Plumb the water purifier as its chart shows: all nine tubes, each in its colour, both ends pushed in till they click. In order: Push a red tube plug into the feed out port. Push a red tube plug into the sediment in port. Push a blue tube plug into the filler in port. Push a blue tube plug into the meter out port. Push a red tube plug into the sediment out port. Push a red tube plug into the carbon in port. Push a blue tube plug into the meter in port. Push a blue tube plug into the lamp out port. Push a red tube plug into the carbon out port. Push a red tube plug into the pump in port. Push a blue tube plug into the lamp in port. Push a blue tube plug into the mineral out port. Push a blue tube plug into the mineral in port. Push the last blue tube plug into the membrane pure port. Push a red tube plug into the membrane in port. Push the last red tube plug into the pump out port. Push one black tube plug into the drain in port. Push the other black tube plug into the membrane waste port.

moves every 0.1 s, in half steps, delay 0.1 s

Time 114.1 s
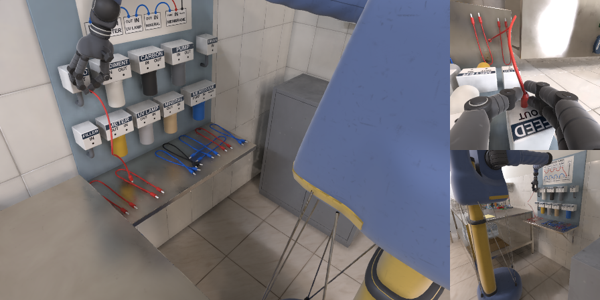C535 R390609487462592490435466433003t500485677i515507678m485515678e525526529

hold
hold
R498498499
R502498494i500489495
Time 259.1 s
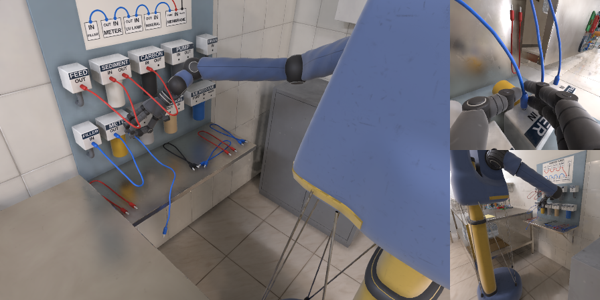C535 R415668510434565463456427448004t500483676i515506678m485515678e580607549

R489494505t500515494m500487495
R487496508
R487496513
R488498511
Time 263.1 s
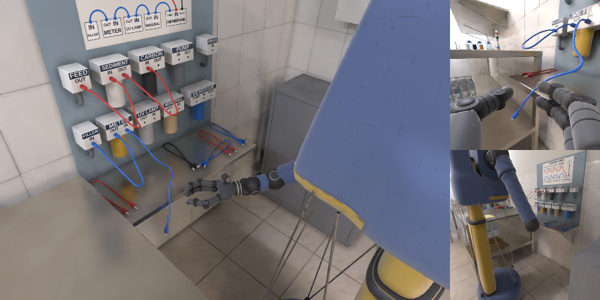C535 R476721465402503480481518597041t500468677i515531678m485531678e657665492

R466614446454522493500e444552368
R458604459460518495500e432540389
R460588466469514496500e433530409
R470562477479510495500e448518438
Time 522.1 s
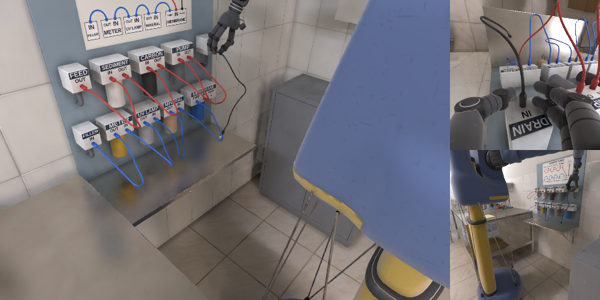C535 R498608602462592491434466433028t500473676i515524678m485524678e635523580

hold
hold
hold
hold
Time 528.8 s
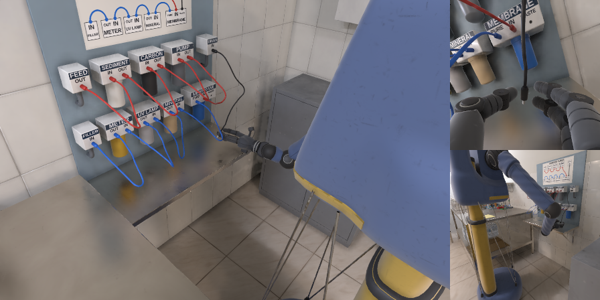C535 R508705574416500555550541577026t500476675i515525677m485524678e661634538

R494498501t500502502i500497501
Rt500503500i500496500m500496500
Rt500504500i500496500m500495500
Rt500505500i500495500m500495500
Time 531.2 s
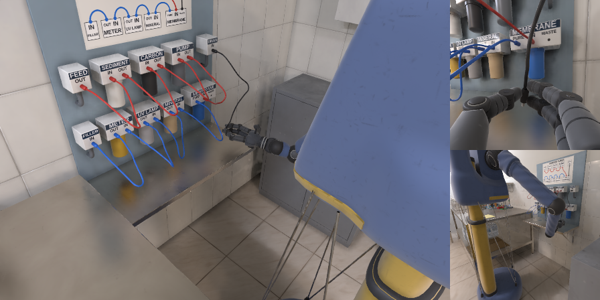C535 R515699574408490537536506593007t500484676i515512678m485514678e665627543

R550458498567464487500t500516493m500487495e526428547
R545456501567464487500e524422547
R540452505569464487500e518414548
R525450512569462487500
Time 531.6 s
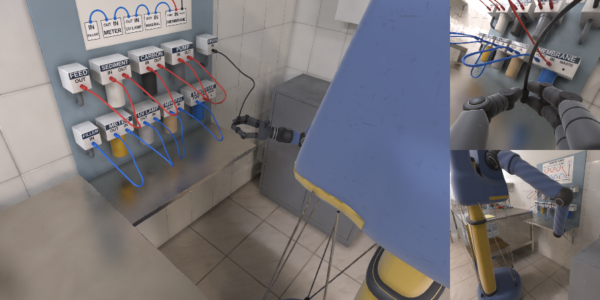C535 R526690574401490504509453588006t500484676i515512678m485514678e672607556

R511450519568462485500e513414542
R498448525568464485500e518420534
R491446528568464485500e519422530
R484442530566462484500e509422530
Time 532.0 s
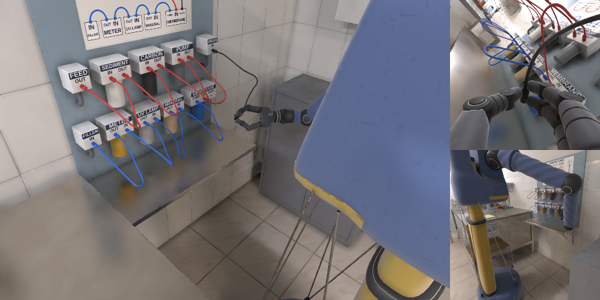C535 R527682577402501481487421560006t500484676i515512678m485514678e675593562

R479444534566462484500e498418532
R465446537568464485500e477422535
R452452542569464484500e454430536
R433458549566464484500e429440537
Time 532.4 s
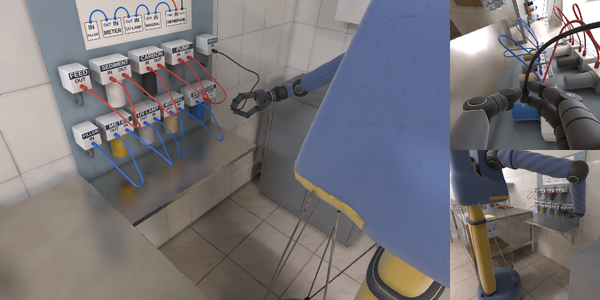C535 R521672586412527461469405506006t500484676i515512678m485514678e673574569

R424464552563466485500e407450538
R424472548556470485500e399450535
R434478540548476486500e406446528
R453484526536484490500
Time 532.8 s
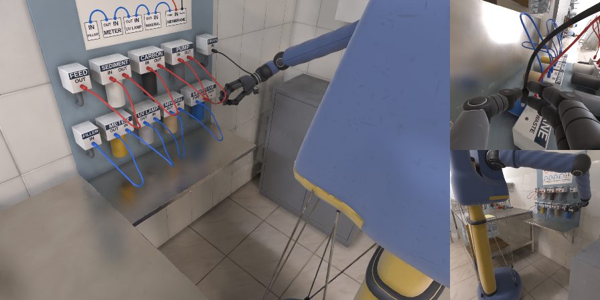C535 R506668596423550459465414462006t500484676i515512678m485514678e655564576

R473488515521490495500
R489494505509496497500
hold
hold
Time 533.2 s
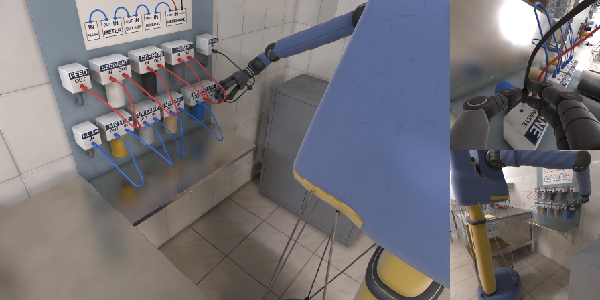C535 R503667599426555460465419453006t500484676i515512678m485514678e650560577

hold
hold
hold
hold
hold
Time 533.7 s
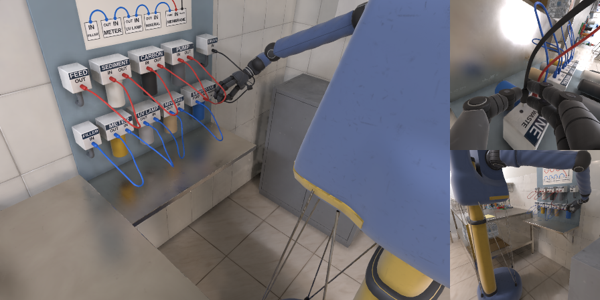C535 R503667599427555460465419453006t500484676i515512678m485514678e650560577

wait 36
R496498499
R492498504
R491498506502498501500
R491496506
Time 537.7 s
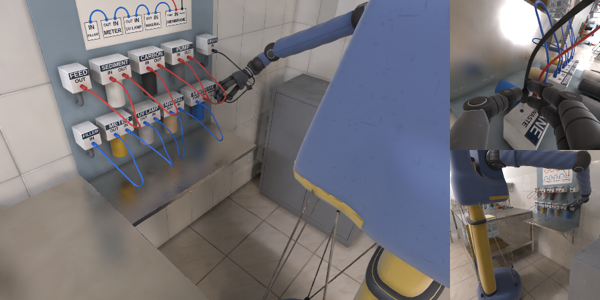C535 R502667599427555460465419453006t500484676i515512678m485514678e649560577

R492496504
R493496503
R493496503
R493496503
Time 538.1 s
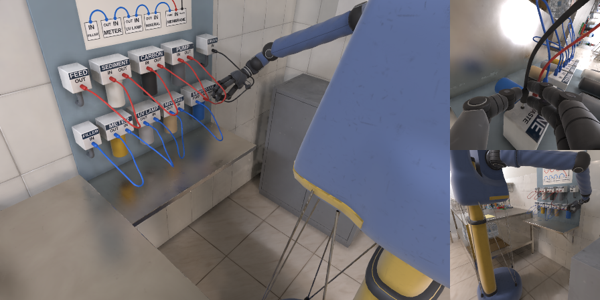C535 R500667601427555460465419452006t500484676i515512678m485514678e647560578

R492496504
R492498504
R493498503
hold
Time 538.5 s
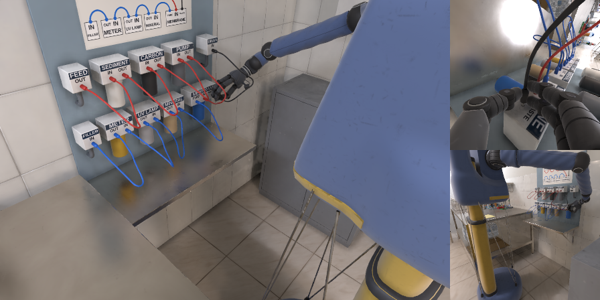C535 R499667602427555460465419452006t500484676i515512678m485514678e645561578

hold
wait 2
R497496498
R496496499
Rt500510496i500493497m500492497
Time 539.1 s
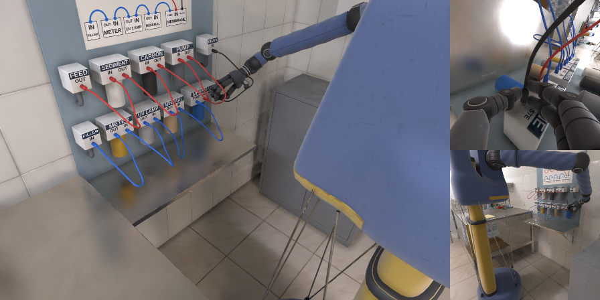C535 R499667603427555460465419452006t500484676i515512678m485514678e644561578

Rt500500499i500503499m500502499
Rt500493500i500509500m500508500
Rt500492500i500510500m500508500
Rt500493501i500509501m500508501
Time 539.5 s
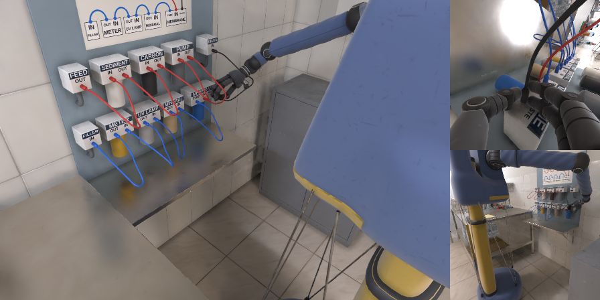C535 R498667603427555460465419452011t500482676i515515677m485516678e644561578

Rt500497500i500504500m500503500
Ri500501500
R501496496498500499500t500501500i500499500
R505496489491500492500
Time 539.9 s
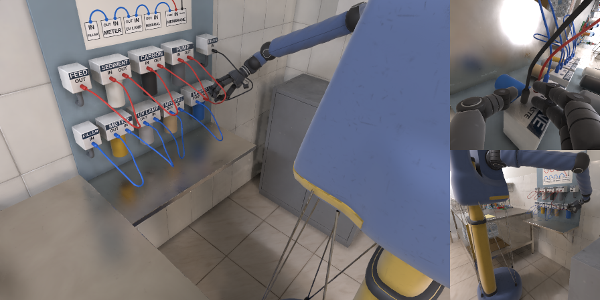C535 R498667603427555460465419452025t500476676i515523678m485523678e644561578

R510496482485500487500
R507496486488500489500
hold
R501496498
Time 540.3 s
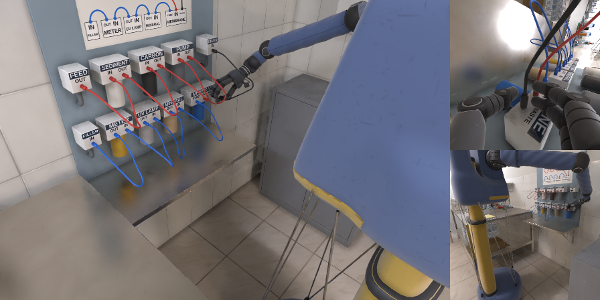C535 R500667601430556456460418459023t500477676i515522678m485522678e643560578

Rt500504500i500496500m500496500
Rt500505500i500495500m500495500
Rt500505500i500495500
Rt500505500i500495500m500495500
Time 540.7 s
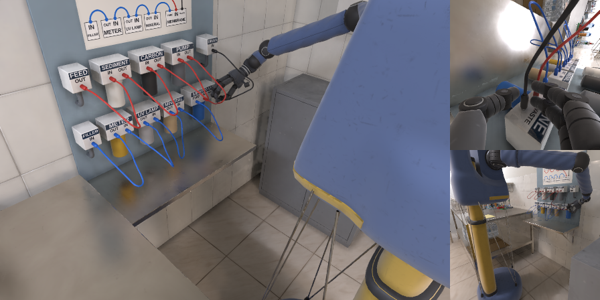C535 R500667601430556456460418459017t500480677i515519678m485520678e642560578

Rt500505500i500495500m500495500
Rt500505500i500495500m500495500
Rt500499500i500495500m500500499
Ri500495500
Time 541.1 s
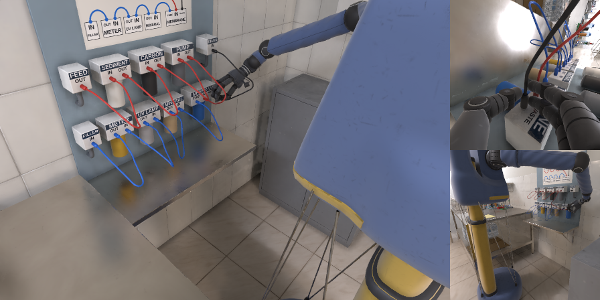C535 R500667601430556456460418459009t500484677i515514678m485517679e642560578

Ri500495500m500500499
Ri500494500
Ri500494500m500501501
Ri500494499m500501500
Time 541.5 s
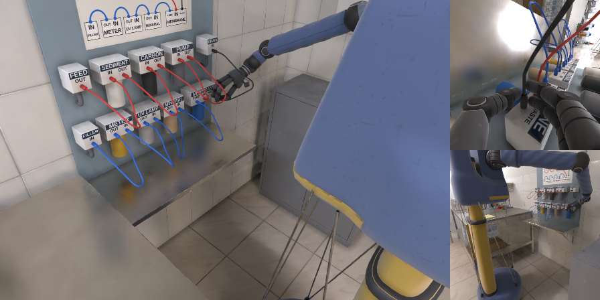C535 R500667601430556456460418459008t500482677i515509679m485517678e642560578

Rt500507498i500496498m500496499
Rt500514495i500492496m500491497
Rt500518493i500489494m500488496
Rt500517493m500489496
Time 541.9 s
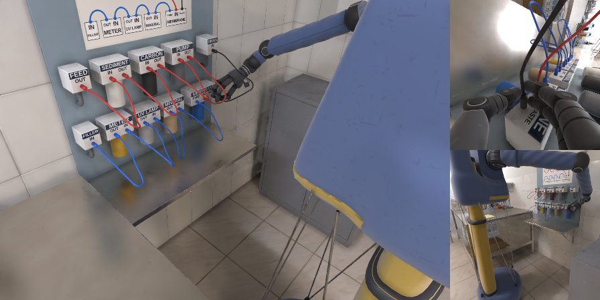C535 R500667601430556456460418459005t500483677i515506678m485515677e642560578

Rt500511496i500492497m500493498
Rt500507497i500496498m500496499
Rt500508497i500495498m500495499
Rt500510496i500493497m500493498
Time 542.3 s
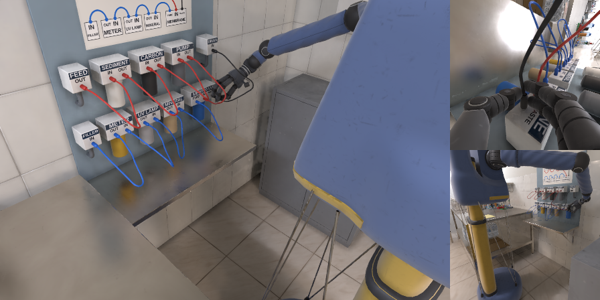C535 R500667601430556456460418459004t500484677i515506678m485515678e642560578

Rt500512495i500492496m500492497
Rt500514494i500490496m500491497
R499498497502502501500t500512495i500491496m500492497
R499498497502504501500t500508497i500495498m500496498
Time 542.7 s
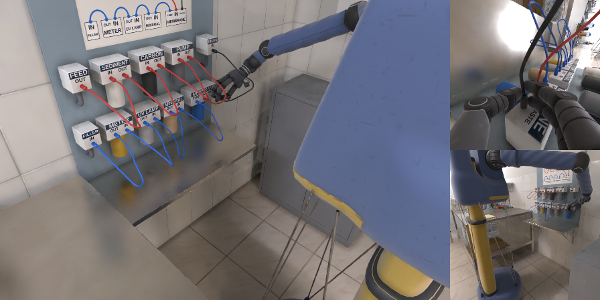C535 R500667601430556456460418459003t500484677i515505678m485515678e642560578

R494498501502504501500
R491498503
R488498507t500509496i500494497m500494498
R487496508t500511496i500493497m500492498
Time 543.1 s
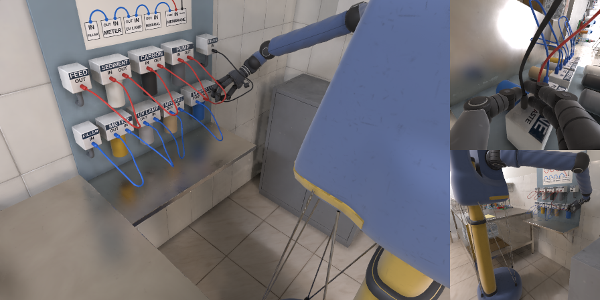C535 R499668601429556458459418459004t500484677i515505678m485516677e642561578

R487494508t500512495i500491496m500491497
Rt500514494i500490496m500490496
Rt500515493i500489495m500489496
R496496502t500516493m500488496
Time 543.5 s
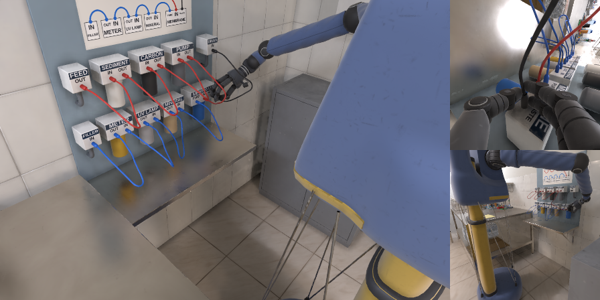C535 R498668602429556457459418459003t500485676i515505677m485516678e641561578

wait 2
R499494497
R503494495t500515494m500489496
Rt500508496i500498498m500494498
Rt500497499i500511500m500503500
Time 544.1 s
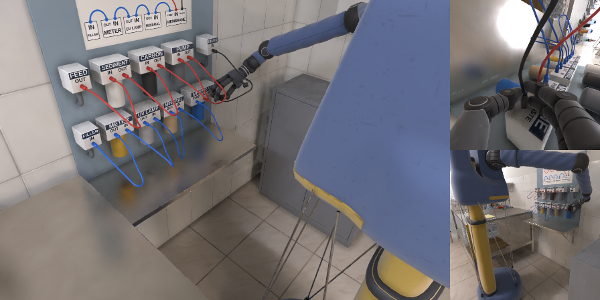C535 R498668602429556458459418459003t500485676i515505677m485515678e642561578

Rt500490500i500518501m500508500
Rt500490501i500518501m500509501
Rt500492501i500512501
R501498496t500497500i500504500m500503500
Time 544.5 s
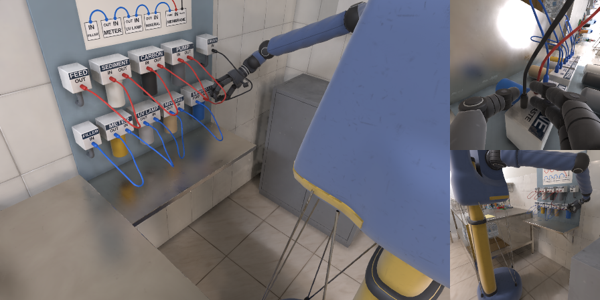C535 R499667602429556458459418459024t500476677i515522678m485523678e643561578

hold
hold
hold
hold
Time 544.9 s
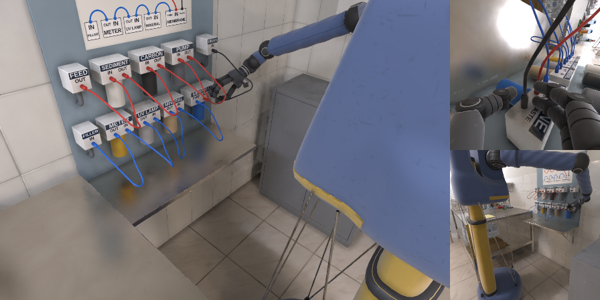C535 R499667602429556458459418459028t500474676i515524678m485524678e643561578

hold
R513490499
R528484505t500498500i500502500m500502500e514490500
R553482514502498501500e526482501
R574482523503494502500t500497500i500503500m500503500
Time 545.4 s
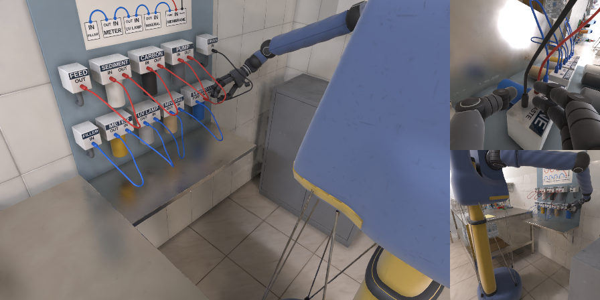C535 R501666603429556458459418459028t500474676i515525678m485525678e645559578

R596490536507490500500
R605500537510488500500t500498500i500502500
R610514523513488499500m500501500
R608524501516490498500t500499500i500501500m500501500
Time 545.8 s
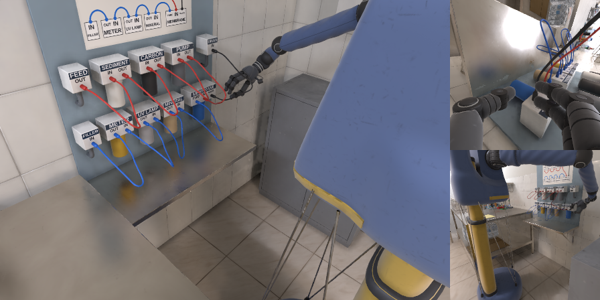C535 R523665611431558457463421452035t500471676i515528678m485528678e658553577

R607536471517492497500e563480489
R602540448519494496500t500496500i500504500m500504500e573480484
R597544431521496495500e581492480
R593546423522496493500t500496500i500504500m500504500e584494472
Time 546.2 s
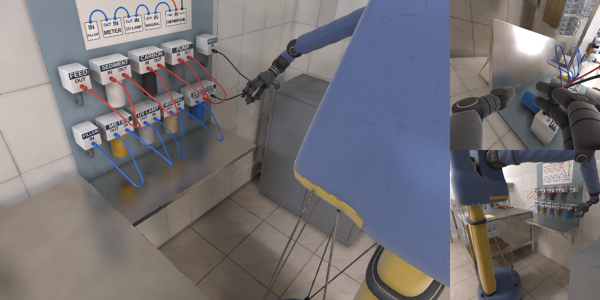C535 R542672606434564460465427442037t500469676i515529678m485529678e670549575

R581546412522498493500t500490500i500511500m500511500e581500470
R566542402521502495500t500496500i500504500m500504500e572498472
R557542391519504493500t500490500i500510500m500510500e569504469
R548540383519504493500t500497500i500503500m500503500e561506471
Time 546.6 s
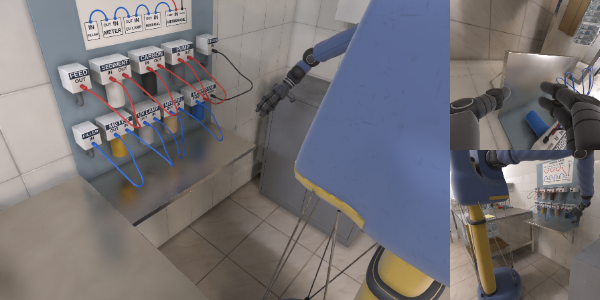C535 R561684586437573472461440430054t500461677i515537678m485537678e692548567

R546542379519506493500t500489500i500511500m500511500
R543540382519506496500t500497500i500504500m500504500
R542536391517506497500t500490500i500511500m500511500
R534530407515504496500t500497500i500504500m500504500
